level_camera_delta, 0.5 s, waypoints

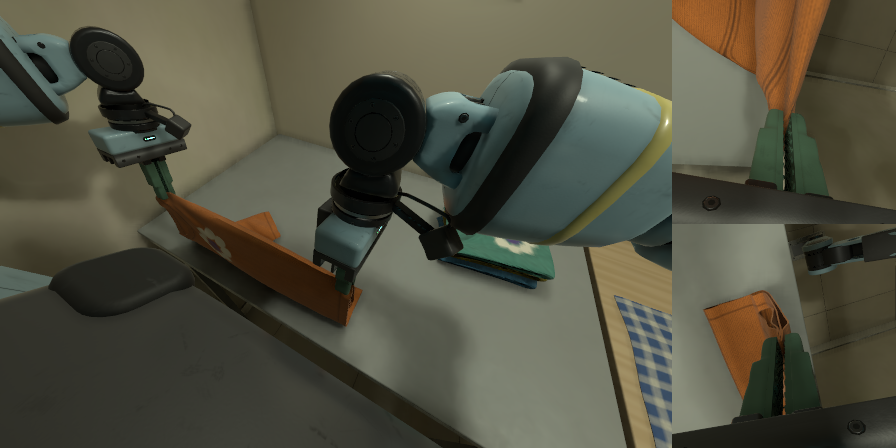R 14 286 145, -11 98 -19, -47 -22 -85, 4. L -334 286 336, -9 98 -19, -47 -21 -86, 4. Base. Head 29 49. Camera 1253, 0 75 66, 100 0 0

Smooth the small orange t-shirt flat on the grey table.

R516513527494500502502 L515513527495500503502 E500500
